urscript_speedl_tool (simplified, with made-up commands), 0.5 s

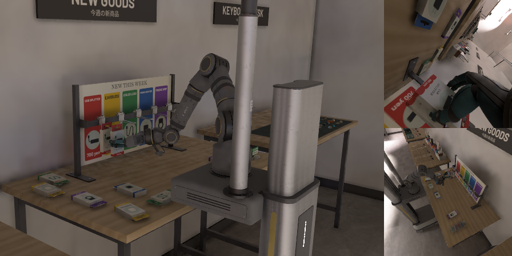R -276 465 1734, -79 16 59, -59 1 -81, 52, tips 12 6 105, 18 71 105, 3 71 105. Base. Camera 622, 1 22 97, 100 -3 0

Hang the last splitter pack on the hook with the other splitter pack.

speedl(in_tool([-0.001, 0.000, 0.038, 0.00, 0.00, 0.00]), a=5)
rq_move(136)
set_thumb([0.000, 0.000, 0.000])
set_index([0.000, 0.000, 0.000])
set_middle([0.000, 0.000, 0.000])
set_base([0.000, 0.000, 0.000])
